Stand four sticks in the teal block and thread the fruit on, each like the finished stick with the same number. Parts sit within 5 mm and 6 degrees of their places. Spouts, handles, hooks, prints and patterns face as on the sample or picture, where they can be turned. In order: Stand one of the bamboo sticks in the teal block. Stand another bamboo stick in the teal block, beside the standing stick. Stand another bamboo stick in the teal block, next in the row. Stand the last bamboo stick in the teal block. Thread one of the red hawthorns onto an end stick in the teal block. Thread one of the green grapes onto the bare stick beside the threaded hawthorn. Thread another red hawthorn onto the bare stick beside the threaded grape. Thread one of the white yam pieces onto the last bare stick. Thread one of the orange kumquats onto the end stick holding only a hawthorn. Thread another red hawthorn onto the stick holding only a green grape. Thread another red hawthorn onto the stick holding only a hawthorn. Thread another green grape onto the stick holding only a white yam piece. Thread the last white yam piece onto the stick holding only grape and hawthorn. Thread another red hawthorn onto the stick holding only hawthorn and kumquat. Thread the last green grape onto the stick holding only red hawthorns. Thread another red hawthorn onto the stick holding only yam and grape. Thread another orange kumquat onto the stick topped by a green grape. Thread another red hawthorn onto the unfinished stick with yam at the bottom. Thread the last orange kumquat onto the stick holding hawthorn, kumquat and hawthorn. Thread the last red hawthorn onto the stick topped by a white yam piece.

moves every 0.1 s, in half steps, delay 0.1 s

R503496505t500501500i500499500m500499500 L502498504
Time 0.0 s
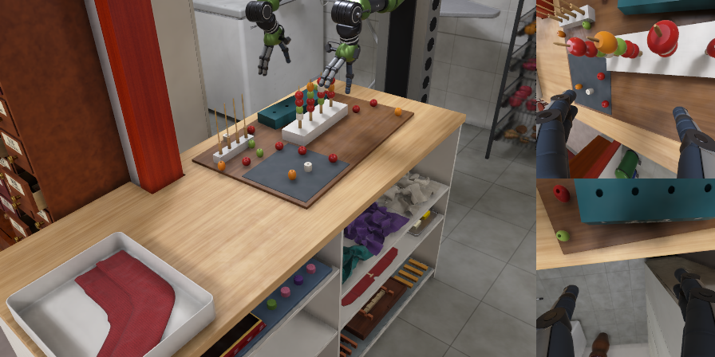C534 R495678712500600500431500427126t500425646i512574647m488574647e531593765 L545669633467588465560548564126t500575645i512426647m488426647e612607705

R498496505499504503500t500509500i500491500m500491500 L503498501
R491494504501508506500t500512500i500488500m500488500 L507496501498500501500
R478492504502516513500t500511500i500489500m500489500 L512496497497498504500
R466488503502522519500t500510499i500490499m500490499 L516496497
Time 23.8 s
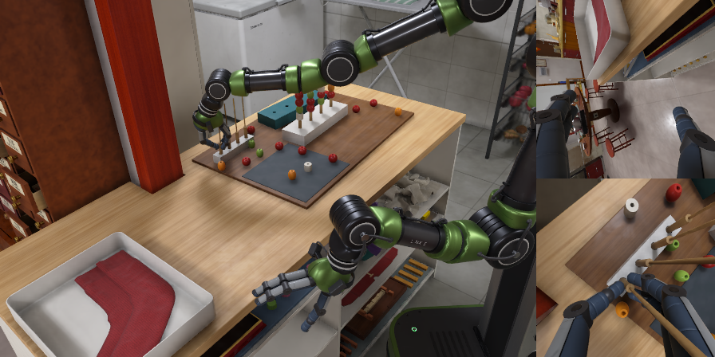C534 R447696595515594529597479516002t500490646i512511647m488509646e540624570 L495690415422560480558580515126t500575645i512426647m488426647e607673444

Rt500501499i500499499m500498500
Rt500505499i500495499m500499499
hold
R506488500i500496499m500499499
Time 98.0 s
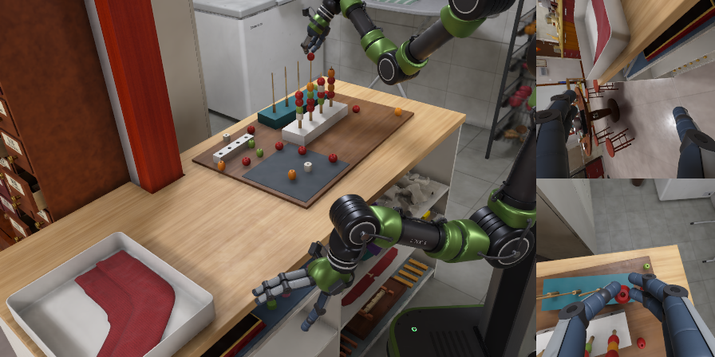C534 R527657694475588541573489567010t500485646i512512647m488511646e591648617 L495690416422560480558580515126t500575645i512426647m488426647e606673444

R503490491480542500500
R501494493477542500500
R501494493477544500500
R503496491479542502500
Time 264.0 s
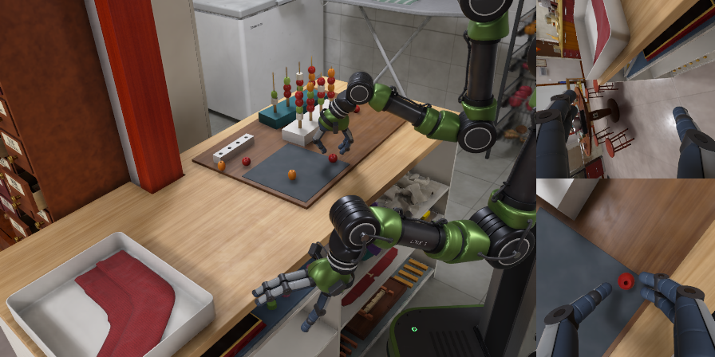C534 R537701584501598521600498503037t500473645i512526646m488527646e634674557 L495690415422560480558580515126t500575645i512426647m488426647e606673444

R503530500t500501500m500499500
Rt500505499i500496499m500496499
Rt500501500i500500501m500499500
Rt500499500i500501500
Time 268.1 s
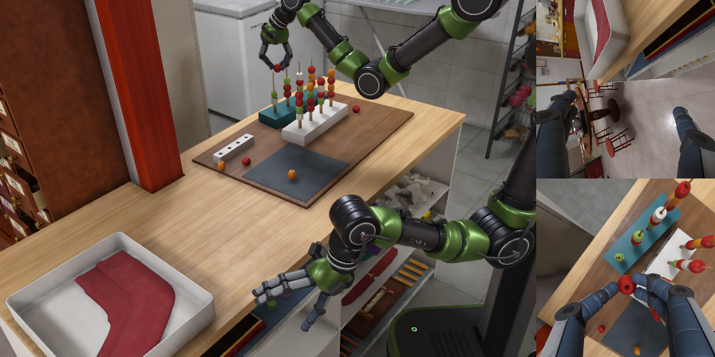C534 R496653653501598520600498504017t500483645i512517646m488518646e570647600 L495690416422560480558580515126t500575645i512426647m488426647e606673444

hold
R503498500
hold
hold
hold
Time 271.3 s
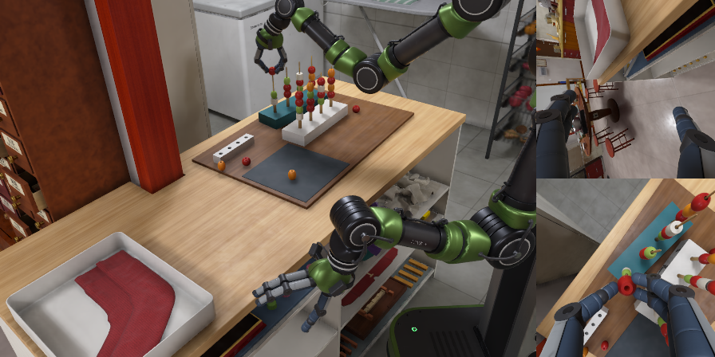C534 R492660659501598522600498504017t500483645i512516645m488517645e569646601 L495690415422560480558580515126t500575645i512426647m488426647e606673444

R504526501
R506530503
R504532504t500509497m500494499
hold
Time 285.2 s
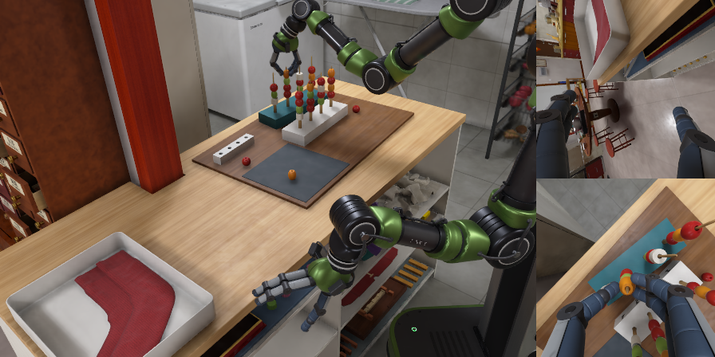C534 R504668670498598521599499516014t500484645i512515646m488515646e578649605 L495690415422560480558580515126t500575645i512426647m488426647e606673444

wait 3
R504502499t500503499i500498499m500497499
R504500499t500501500i500499500m500499500
R504498499t500498500i500501500m500501500
R503496497t500497500i500503500m500503500
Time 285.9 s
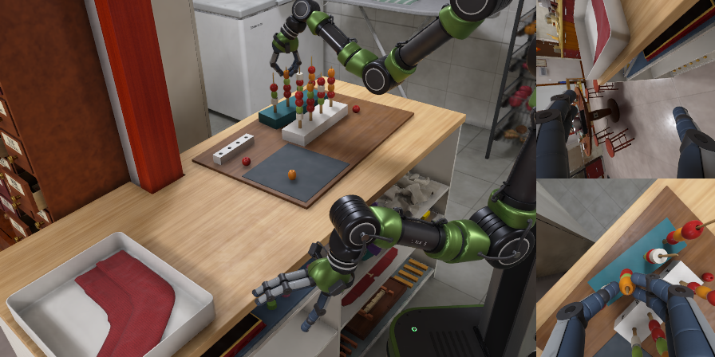C534 R504668670498598521599499516015t500484645i512516646m488516647e578649605 L495690415422560480558580515126t500575645i512426647m488426647e606673444

R511488489t500496500i500504500m500504500
R522476477t500491500i500509500m500509500
R532464459t500489500i500511501m500511500
R535456442i500508501m500508500
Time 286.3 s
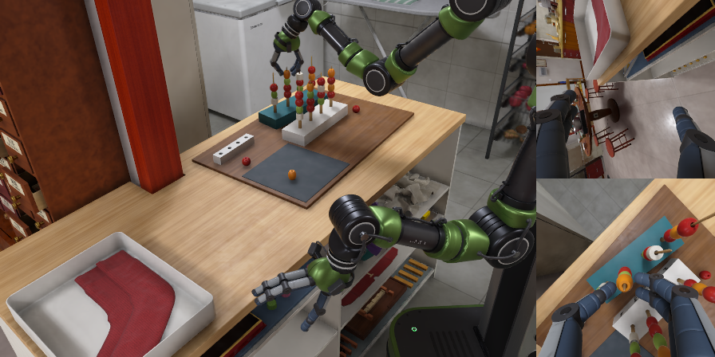C534 R507666667498598521599499516032t500475646i512524646m488524647e579651604 L495690416422560480558580515126t500575645i512426647m488426647e606673444

R516464418
R493476398i500502500
R466492383
R448502376
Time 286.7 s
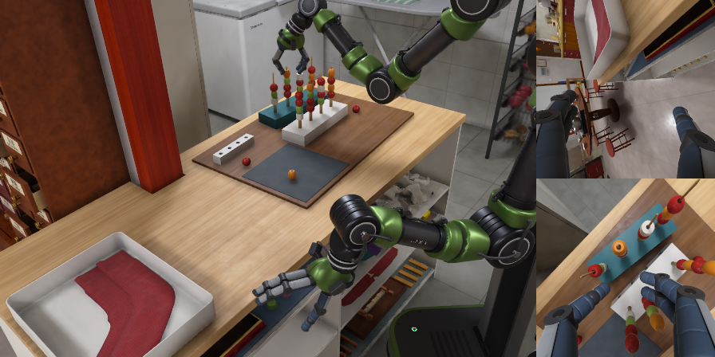C534 R507661652498598521599499516041t500470646i512528647m488528647e579655597 L495690416422560480558580515126t500575645i512426647m488426647e606673444

R438512375
R432518375
R431524379
R429530381
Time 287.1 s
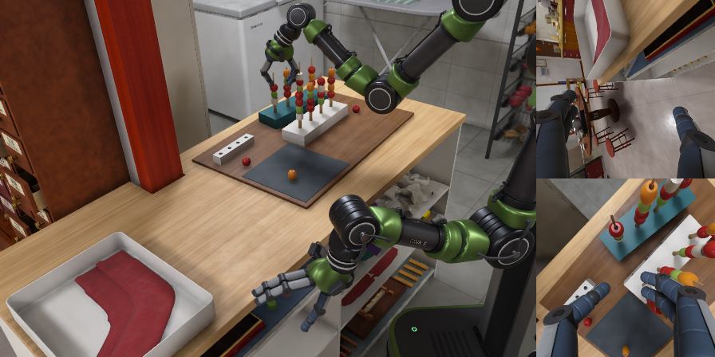C534 R497664634498598521599498516041t500470646i512528646m488528647e577657589 L495690415422560480558580515126t500575645i512426647m488426647e606673444

R431542388
R434556393
R438570400
R441578403
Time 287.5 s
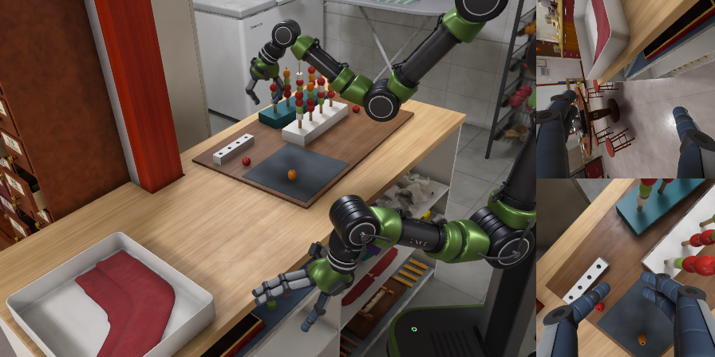C534 R484673614499598521599498516041t500470646i512528646m488528647e574659578 L495690415422560480558580515126t500575645i512426647m488426647e606673444

R444582403
R445584402
R448582404
R452578411
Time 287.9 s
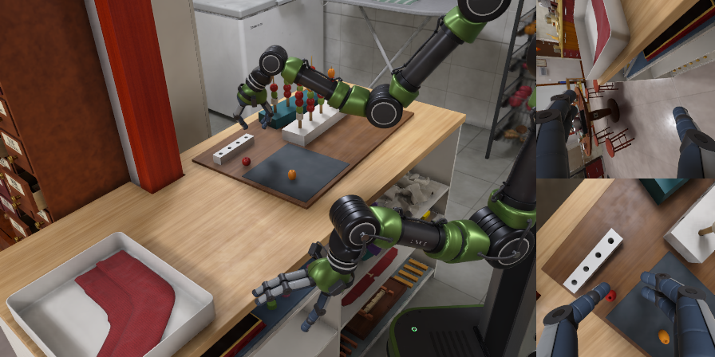C534 R475685599499598521599498516041t500470646i512528646m488528647e573659572 L495690415422560480558580515126t500575645i512426647m488426647e606673444

R461564428
R473550448
R485530469
hold
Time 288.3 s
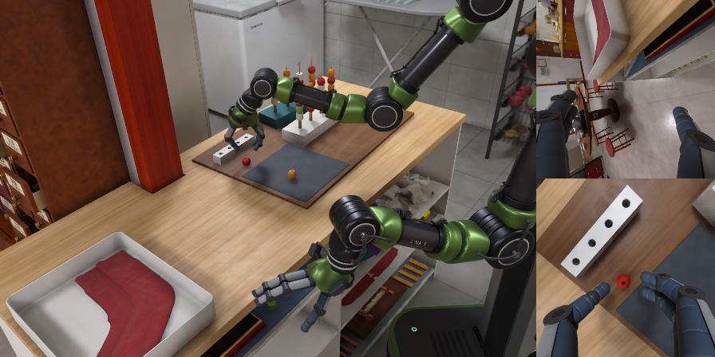C534 R468696587498598521599498516041t500470646i512528646m488528647e571659566 L495690415422560480558580515126t500575645i512426647m488426647e606673444

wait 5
R501498501
hold
hold
R501510501t500501500i500499500m500499500
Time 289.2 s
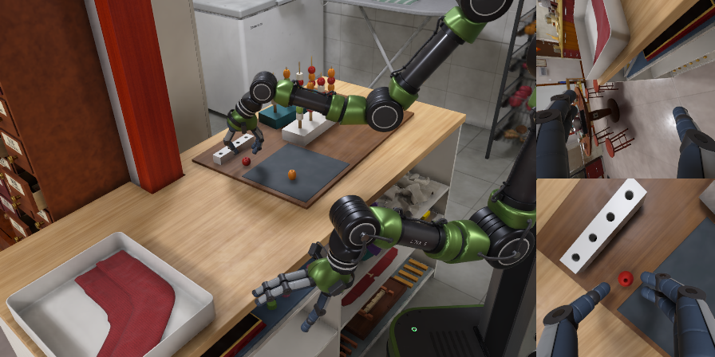C534 R468697587498598521599499516041t500470646i512528646m488528647e571659566 L495690415422560480558580515126t500575645i512426647m488426647e606673444

R501524501t500505499i500497499m500496499
R501538501t500501500i500499500m500499500
R501542501t500504499i500497499m500497499
R501536501t500501500i500498500m500499500
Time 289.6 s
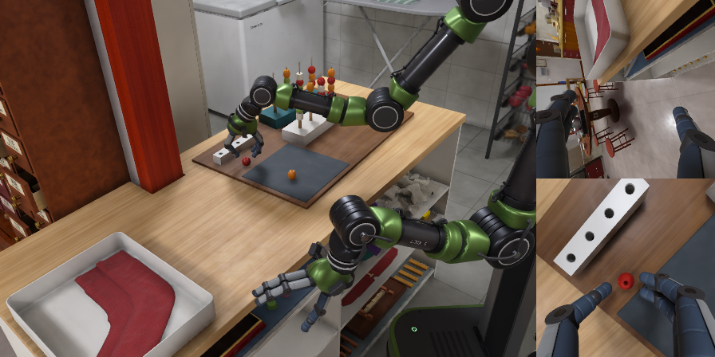C534 R468702587498598521599498516036t500473645i512527646m488526646e571659566 L495690415422560480558580515126t500575645i512426647m488426647e606673444

R501528501t500502500i500499500m500498500
R503514500500500500500t500505499i500497500m500496500
R503506500t500501500i500500501m500500501
Rt500499501
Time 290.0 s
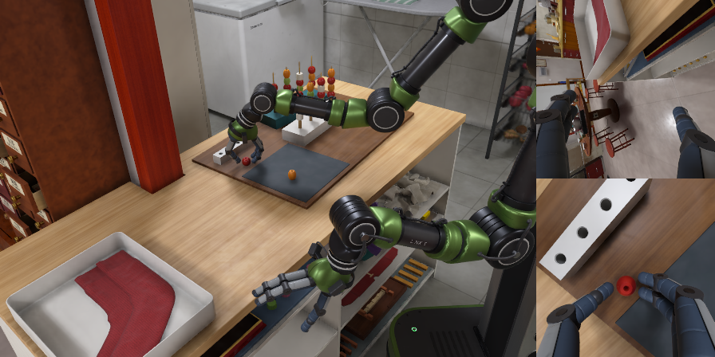C534 R468706587498598521599498516030t500477644i512524646m488523646e572659566 L495690415422560480558580515126t500575645i512426647m488426647e606673444

hold
Rm500501500
hold
Rt500506500i500495500m500494500
Rm500494500
Rt500506500i500494500m500494500
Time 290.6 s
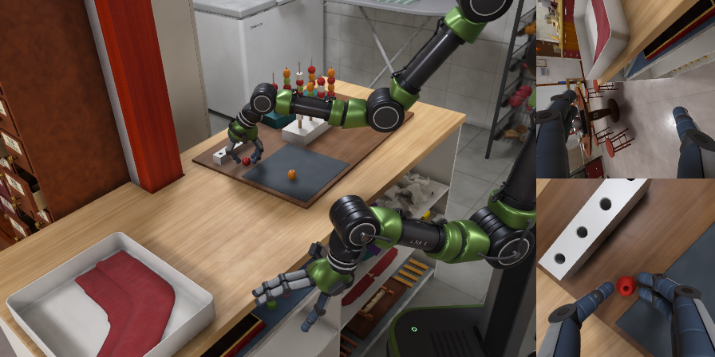C534 R468706587498598521599498516026t500478646i512522647m488521647e572659566 L495690415422560480558580515126t500575645i512426647m488426647e606673444

Rt500506500i500494500m500494500
Rt500501500i500494500m500497500
Ri500494500m500499500
Rt500504499i500498500m500496499
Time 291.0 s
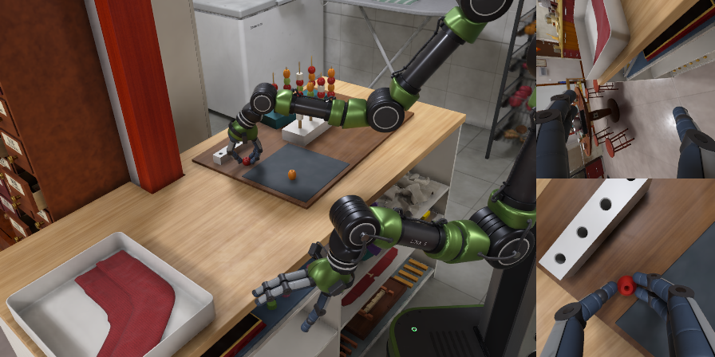C534 R468706587498598521599498516021t500480646i512517647m488519648e572659566 L495690415422560480558580515126t500575645i512426647m488426647e606673444

Rt500508497i500498498m500494498
Rt500510497i500497498m500494498
Rt500508497i500496498m500494498
R503492500t500507498m500493498
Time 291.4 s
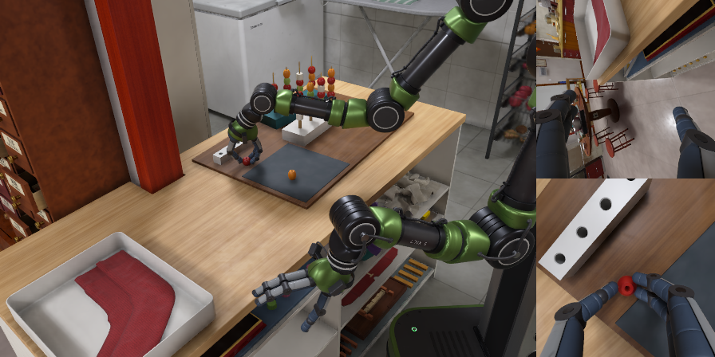C534 R468706587498598521599498516019t500482645i512517647m488519647e572659566 L495690415422560480558580515126t500575645i512426647m488426647e606673444

R501478501
R504462513i500495498
R510450532
R519438561500502500500
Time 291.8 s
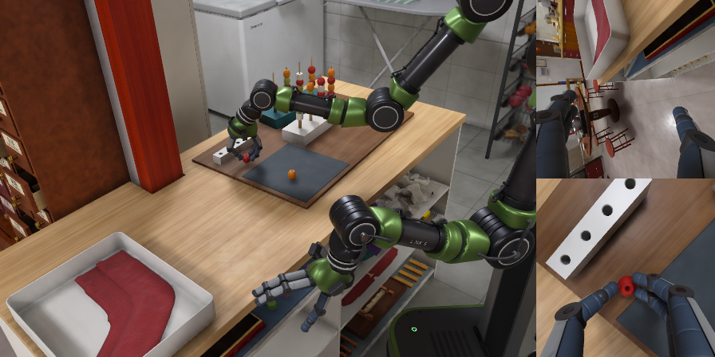C534 R468701589498598521599498516018t500482645i512517646m488518647e571659567 L495690415422560480558580515126t500575645i512426647m488426647e606673444

R525428586500504500500
R529418601500506500500
R532414610500506500500
R534414611500508500500
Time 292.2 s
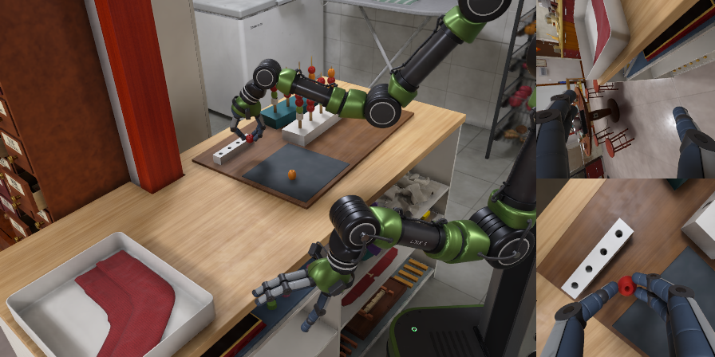C534 R472689604499598521599499513018t500482645i512517646m488518647e571658573 L495690415422560480558580515126t500575645i512426647m488426647e606673444

R532414613500508500500
R531412611500508500500
R532412613501508499500
R532412613501506499500
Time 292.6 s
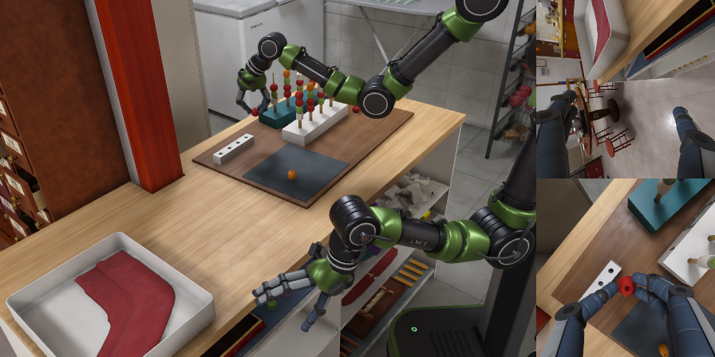C534 R478675623499598521600499509018t500482645i512517646m488518647e569654582 L495690415422560480558580515126t500575645i512426647m488426647e606673444

R534412611501506499500
R532414610500506500500
R532416607500506500500
R529426596500506500500
